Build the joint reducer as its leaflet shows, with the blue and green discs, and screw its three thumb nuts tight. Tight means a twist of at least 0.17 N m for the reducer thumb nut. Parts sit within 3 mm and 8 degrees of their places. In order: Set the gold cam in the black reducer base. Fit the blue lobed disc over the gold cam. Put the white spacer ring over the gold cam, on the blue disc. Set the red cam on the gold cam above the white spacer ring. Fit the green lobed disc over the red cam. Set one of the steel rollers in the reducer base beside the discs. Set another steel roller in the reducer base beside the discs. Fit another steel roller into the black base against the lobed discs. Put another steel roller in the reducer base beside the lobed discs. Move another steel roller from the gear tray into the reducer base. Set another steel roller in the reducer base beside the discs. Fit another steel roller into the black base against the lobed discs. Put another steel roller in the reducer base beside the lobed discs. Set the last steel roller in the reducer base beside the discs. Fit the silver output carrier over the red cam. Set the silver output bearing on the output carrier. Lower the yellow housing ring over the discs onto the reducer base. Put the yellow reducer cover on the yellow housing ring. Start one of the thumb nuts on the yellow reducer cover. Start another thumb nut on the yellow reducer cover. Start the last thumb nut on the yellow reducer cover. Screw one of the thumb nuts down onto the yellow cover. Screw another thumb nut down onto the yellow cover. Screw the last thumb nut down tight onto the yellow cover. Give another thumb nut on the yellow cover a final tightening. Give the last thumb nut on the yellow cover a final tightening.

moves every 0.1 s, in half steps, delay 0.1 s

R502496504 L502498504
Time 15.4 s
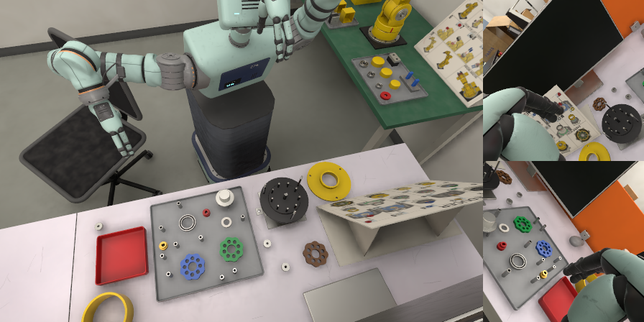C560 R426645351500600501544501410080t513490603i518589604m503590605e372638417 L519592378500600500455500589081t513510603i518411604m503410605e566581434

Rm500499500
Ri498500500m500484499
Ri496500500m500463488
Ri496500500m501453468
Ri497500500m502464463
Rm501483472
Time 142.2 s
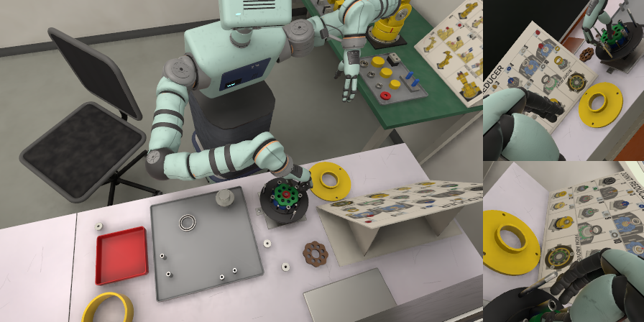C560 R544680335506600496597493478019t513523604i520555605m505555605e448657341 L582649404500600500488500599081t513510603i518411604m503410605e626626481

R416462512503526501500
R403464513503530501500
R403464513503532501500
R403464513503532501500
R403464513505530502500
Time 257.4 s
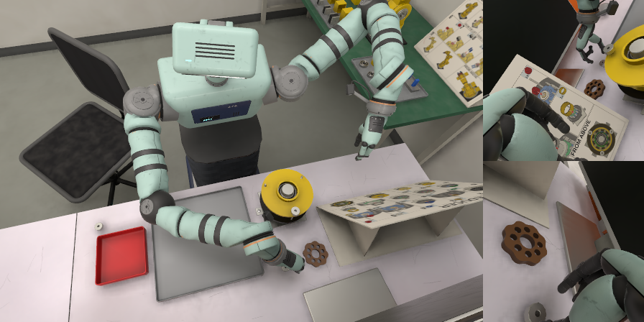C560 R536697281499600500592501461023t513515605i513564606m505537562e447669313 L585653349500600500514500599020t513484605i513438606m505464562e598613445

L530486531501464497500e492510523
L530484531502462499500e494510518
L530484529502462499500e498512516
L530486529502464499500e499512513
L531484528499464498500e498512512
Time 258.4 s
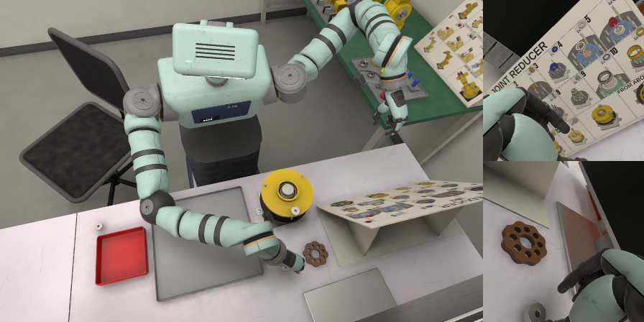C560 R536697281499600500592501461023t513515605i513564606m505537562e447669313 L602648364499600500447500585020t513484605i513438606m505464562e594620457

L500500504e505502496
Le505500496
hold
hold
hold
L496496502
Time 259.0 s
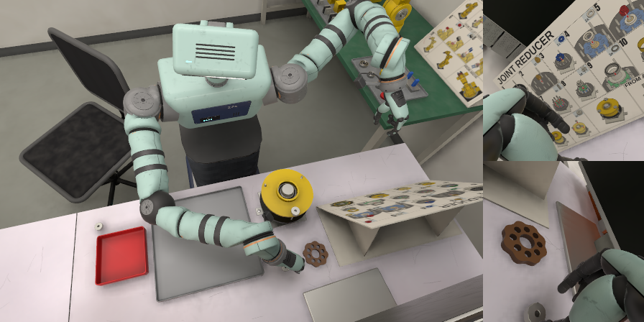C560 R536697281499600500592501461023t513515605i513564606m505537562e447669313 L604649365500600501443500582020t513484605i513438606m505464562e594621457

L494496502
hold
hold
hold
R496516502
R494534502
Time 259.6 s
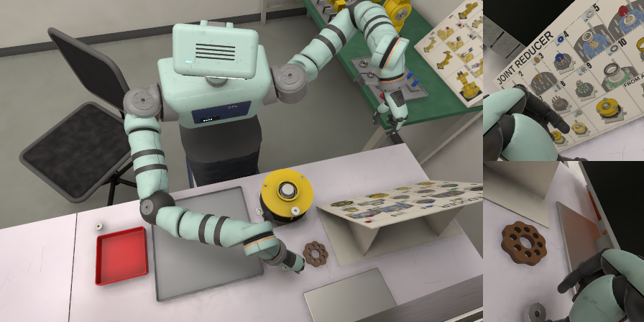C560 R536697281499600500592501461023t513515605i513564606m505537562e447669313 L603649365500600501443500582020t513484605i513438606m505464562e594621457

R494536502
R496530502499498498500
R499516503
R497502503500500500500
hold
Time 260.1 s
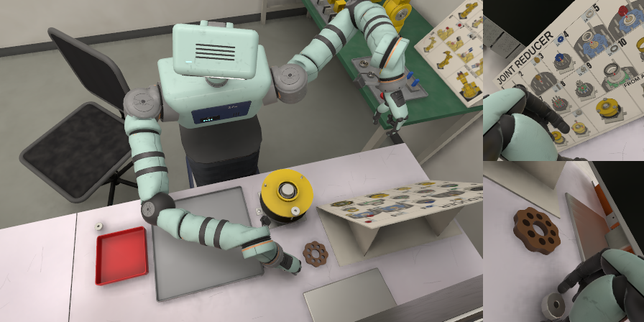C560 R536706281500600500592500461023t513515605i513564606m505537562e446674314 L603649365500600501443500582020t513484605i513438606m505464562e594621457

hold
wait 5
Rt500506500i500494500
hold
Ri500494500
Rt500505500i500494500
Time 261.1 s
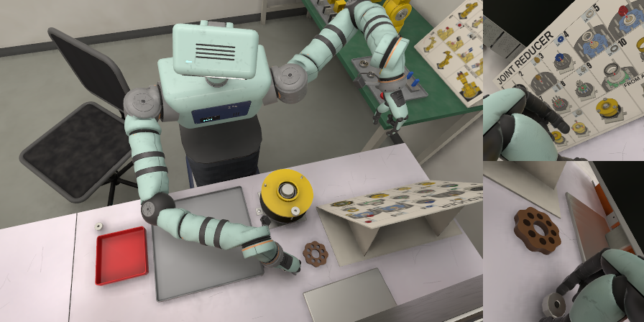C560 R536706281500600500592500461016t513519605i513559606m505537562e446674314 L603649365500600501443500582020t513484605i513438606m505464562e594621457

Rt500505500i500494500
Ri500494500
Rt500503499i500496499
R496496502t501510497i502488496m500500498
R496494502t502518494i503482493m500500497
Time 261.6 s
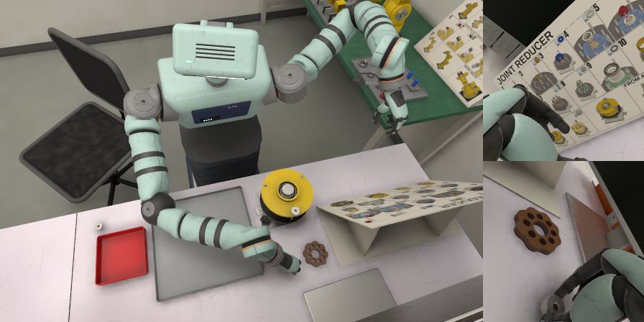C560 R536706281500600500592500461011t513522605i513555606m505537562e446674314 L603649365500600501443500582020t513484605i513438606m505464562e594621457

R498490501t502521493i503480492
R499470503t502521493m500500497
R496448506500498500500m500500497
R493428514500494500500
R492414523500488500500m500500497
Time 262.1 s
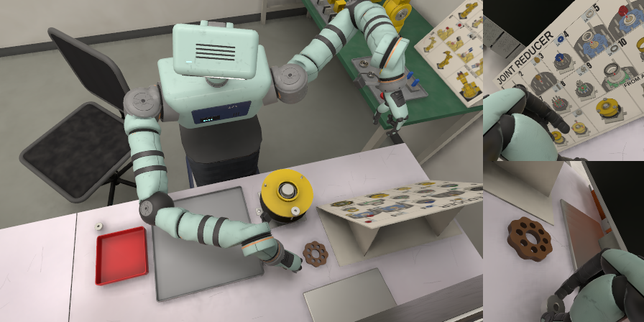C560 R536698282500600500593500462009t513523604i513553605m505537558e446671313 L603649365500600501443500582020t513484605i513438606m505464562e594621457

R488414538500478500500
R484422550500472500500
R483436557500468500500m500500498
R481448558503466501500
R481458558503464501500
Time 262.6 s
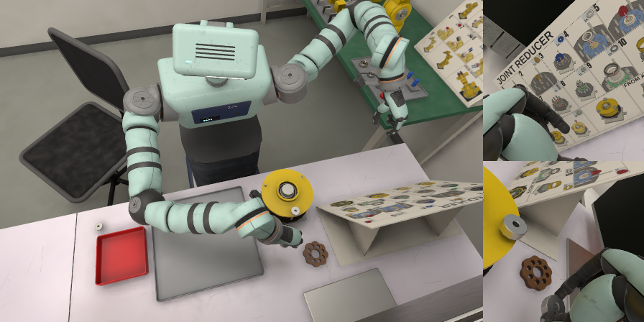C560 R532678294500600499599500485009t513523604i513553605m505537555e443661311 L603649365500600501443500582020t513484605i513438606m505464562e594621457

R482464560500464500500m500501498
R482464560500464500500
R482464560503464501500
R482466560503466501500
R482466560503466501500
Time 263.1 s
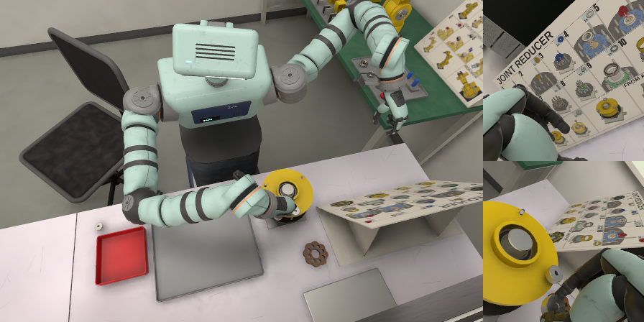C560 R528669310500600499598500518009t513523604i513553605m505538553e441658310 L603649365500600501443500582020t513484605i513438606m505464562e594621457

R482466560503464501500
R482468560501464502500
R482472560500464500500
R482482560502466499500
R483510553503470501500
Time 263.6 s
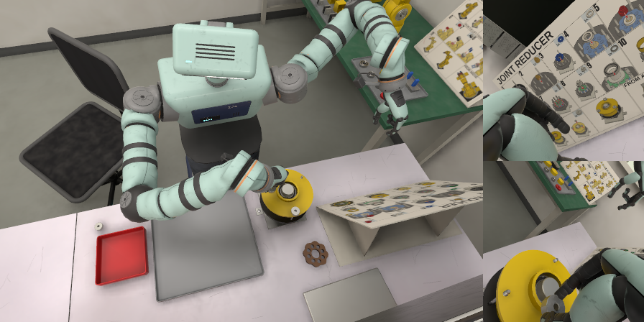C560 R523661326501600499587500549009t513523604i513553605m505538552e442653310 L603649365500600501443500582020t513484605i513438606m505464562e594621457

R486536545501474502500e509540505
R490544528501482502500
R495540513
R497524503502498499500
hold
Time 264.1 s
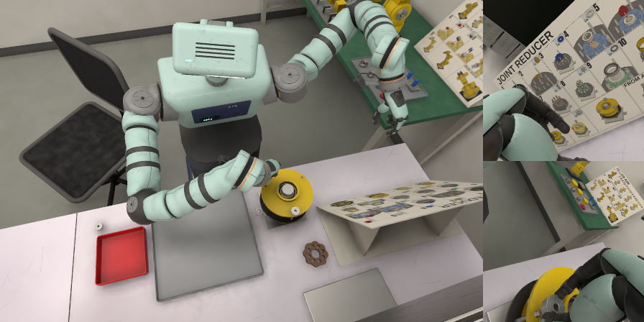C560 R521670334500600500578500563009t513523604i513553605m505538552e442661311 L603649365500600501443500582020t513484605i513438606m505464562e594621457

hold
hold
R499504503
R500512504
R499514503
R498510501
